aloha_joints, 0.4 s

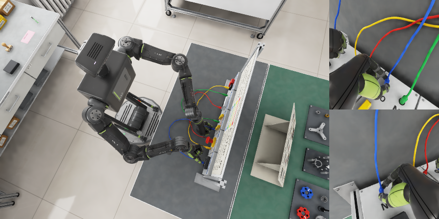R joints 48 23 -39 83 25 -77 -94, 656 -222 76, 77 -48 -42, -1 65 -76, 0, tips 12 36 124, 16 59 126, 7 45 65, -10 42 58, -22 41 52. L joints 84 7 -100 66 56 -51 -45, 656 -6 74, 75 38 -55, 0 82 57, 1, tips 12 -36 124, 16 -58 126, 6 -45 65, -10 -42 58, -21 -41 53. Torso joints 441. Base. Camera 560 -320 1290, -17 26 -95, 93 36 -7
[1.470, 0.122, -1.751, 1.155, 0.986, -0.894, -0.783, 0.01, 0.012, -0.036, 0.124, 0.016, -0.058, 0.126, 0.006, -0.045, 0.065, -0.010, -0.042, 0.058, -0.021, -0.041, 0.053, 0.836, 0.399, -0.680, 1.446, 0.434, -1.347, -1.635, 0.00, 0.012, 0.036, 0.124, 0.016, 0.059, 0.126, 0.007, 0.045, 0.065, -0.010, 0.042, 0.058, -0.022, 0.041, 0.052, 0.441, 0.000, 0.000, 0.000]

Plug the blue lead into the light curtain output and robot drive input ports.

[1.468, 0.113, -1.747, 1.126, 0.999, -0.885, -0.809, 0.00, 0.014, -0.043, 0.122, 0.016, -0.051, 0.124, 0.006, -0.044, 0.065, -0.010, -0.043, 0.058, -0.021, -0.041, 0.053, 0.850, 0.390, -0.681, 1.417, 0.437, -1.336, -1.647, 0.00, 0.013, 0.047, 0.121, 0.017, 0.050, 0.124, 0.007, 0.045, 0.064, -0.010, 0.042, 0.057, -0.022, 0.042, 0.052, 0.441, 0.000, 0.000, 0.000]
